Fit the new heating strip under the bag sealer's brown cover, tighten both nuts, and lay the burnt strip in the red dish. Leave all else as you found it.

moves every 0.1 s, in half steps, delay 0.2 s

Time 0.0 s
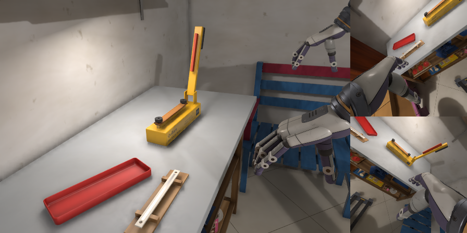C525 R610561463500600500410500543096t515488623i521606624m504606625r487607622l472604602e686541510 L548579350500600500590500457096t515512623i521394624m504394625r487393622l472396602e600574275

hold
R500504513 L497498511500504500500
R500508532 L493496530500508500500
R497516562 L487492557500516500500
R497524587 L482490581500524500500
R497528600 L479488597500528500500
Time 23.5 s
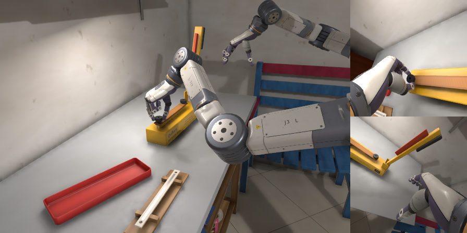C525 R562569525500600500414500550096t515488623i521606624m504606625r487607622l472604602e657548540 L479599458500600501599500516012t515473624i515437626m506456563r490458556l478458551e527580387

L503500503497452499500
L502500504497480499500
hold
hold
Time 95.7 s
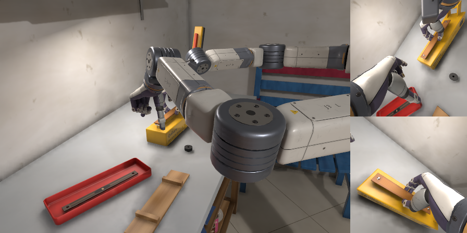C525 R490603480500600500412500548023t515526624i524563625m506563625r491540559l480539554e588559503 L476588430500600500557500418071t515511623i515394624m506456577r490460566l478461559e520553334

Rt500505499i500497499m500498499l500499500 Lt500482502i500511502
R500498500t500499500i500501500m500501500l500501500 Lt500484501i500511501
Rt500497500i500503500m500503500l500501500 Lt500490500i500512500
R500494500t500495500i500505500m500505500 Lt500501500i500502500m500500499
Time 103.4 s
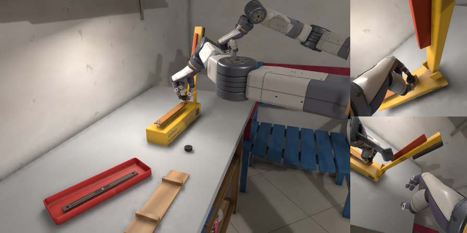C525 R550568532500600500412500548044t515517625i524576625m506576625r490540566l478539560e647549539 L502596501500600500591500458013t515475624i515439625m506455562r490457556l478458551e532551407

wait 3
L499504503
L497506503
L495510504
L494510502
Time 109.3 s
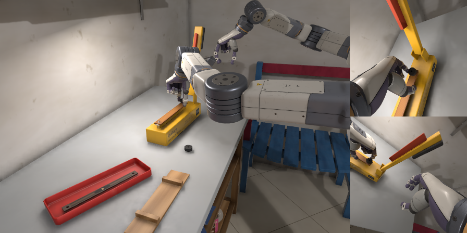C525 R550568532500600500412500548044t515517625i524576625m506576625r490540566l478539560e648549539 L502599497500600500534500406029t515483625i514421626m506456574r490460566l479461559e524558393

L536500476i503509500
L515500463i502511499
L492500456i501512499
L463502453i500510499
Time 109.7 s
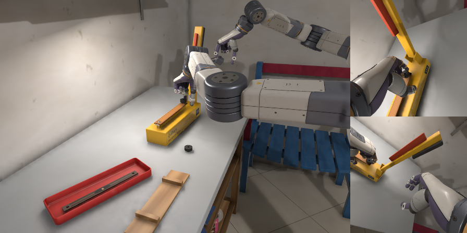C525 R550568533500600500412500548044t515517625i524576625m506576625r490540566l478539560e648549539 L509599495500600500533500406031t515483625i516417626m506456574r490460566l479461559e522558389

L445502462
L452502509i499499500
L473500555i499496501
L505500563
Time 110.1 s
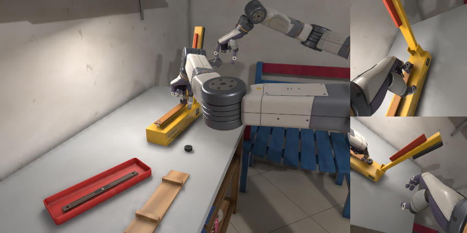C525 R550568532500600500412500548044t515517625i524576625m506576625r490540566l478539560e648549539 L502599488500600500533500406025t515483625i516429625m506456574r490460566l479461559e521558385

L524500537i499497500
L539500514i500498500
L544498501
L544498490i502505500e491492480
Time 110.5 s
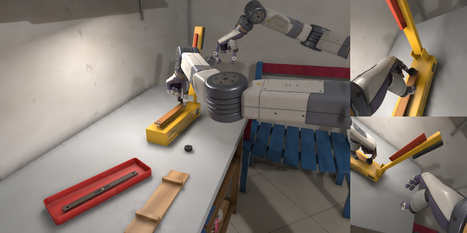C525 R550568532500600500412500548044t515517625i524576625m506576625r490540566l478539560e648549539 L502599497500600500533500406029t515483625i514421626m506456574r490460566l479461559e524558393

L534500477i503510500e487494469
L513500464i502512500
L492502456i501512499
L463502453i500510499
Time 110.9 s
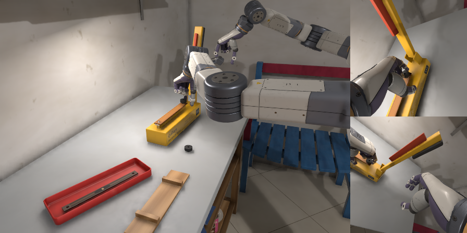C525 R550568533500600500412500548044t515517625i524576625m506576625r490540566l478539560e648548539 L509599495500600500533500406030t515483625i516418626m506456574r490460566l479461559e522557389

L445502462i499505499
L455500511i499498500
L476500556i499495501
L504500561
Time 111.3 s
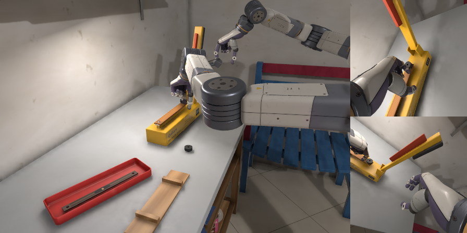C525 R550568532500600500412500548044t515517625i524576625m506576625r490540566l478539560e648548539 L502599488500600500533500406025t515483625i516429625m506456574r490460566l479461559e521558385

L524500537
L539500514i500497500
L545500503
L541500489i502505499
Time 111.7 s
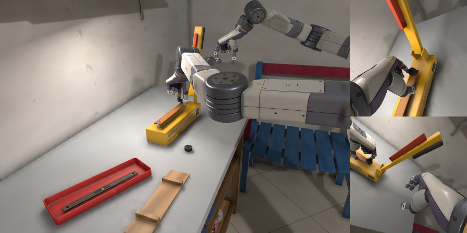C525 R550568532500600500412500548044t515517625i524576625m506576625r490540566l478539560e648548539 L502599497500600500534500406029t515483625i514421626m506456574r490460566l479461559e524558393

L534500477i502509500e487492469
L513500464i502511499e484494463
L492500456i501511499
L464502452i500510499
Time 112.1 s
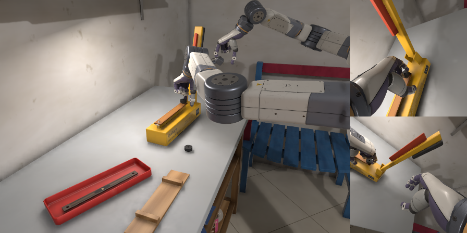C525 R550568533500600500412500548044t515517625i524576625m506576625r490540566l478539560e648548539 L509599495500600500533500406030t515483625i516418626m506456574r490460566l479461559e522557389

L444502461
L445502508i499499501
L461500558i499496501
L497500580i499495501
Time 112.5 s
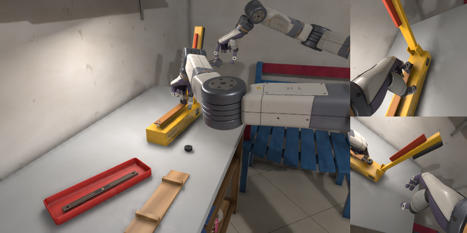C525 R550568532500600500412500548044t515517625i524576625m506576625r490540566l478539560e648548539 L502599488500600500533500406025t515483625i516429625m506456574r490460566l479461559e521558385

L523500571
L525500539i500499500
hold
hold
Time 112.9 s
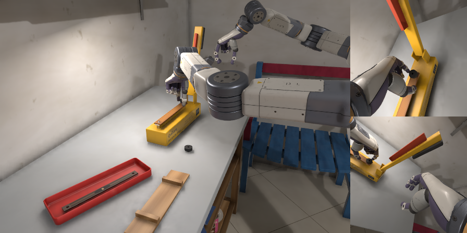C525 R550568532500600500412500548044t515517625i524576625m506576625r490540566l478539560e648548539 L501599501500600499533499406027t515483625i515424626m506456574r490460566l479461559e527558398

L501500502
L501500502
hold
hold
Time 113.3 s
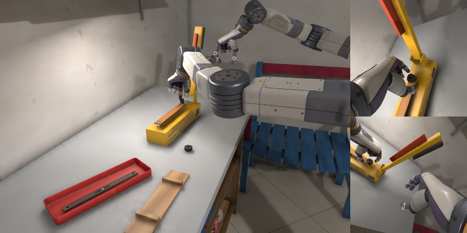C525 R550568532500600500412500548044t515517625i524576625m506576625r490540566l478539560e648548539 L502599502500600500533500406027t515483625i515424626m506456574r490460566l479461559e527558399

hold
hold
hold
L485500480
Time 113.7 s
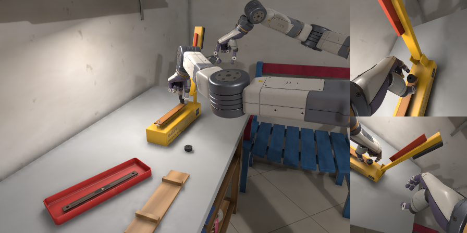C525 R550568532500600500412500548044t515517625i524576625m506576625r490540566l478539560e648548539 L502599502500600500533500406027t515483625i515424626m506456574r490460566l479461559e527558398

L476500464e483496464
L494500470
L527498491
L543500504
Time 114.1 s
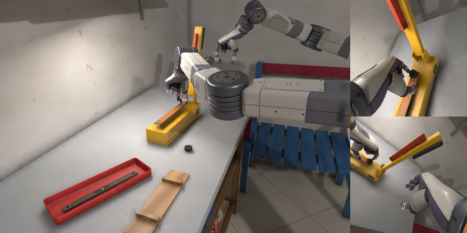C525 R550568532500600500412500548044t515517625i524576625m506576625r490540566l478539560e648548539 L499599497500600500533500406027t515483625i515424626m506456574r490460566l479461559e524557394

L545500503
L539502490
L530500474i502509499
L510502463i501511499
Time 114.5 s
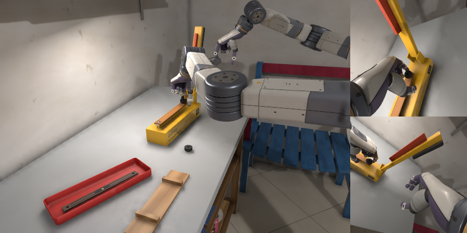C525 R550568533500600500412500548044t515517625i524576625m506576625r490540566l478539560e648548539 L507599497500600500533500406031t515483625i515416626m506456574r490460566l479461559e524557392

L489502459i500512499
L462502457
L446500464
L454500509i499497500
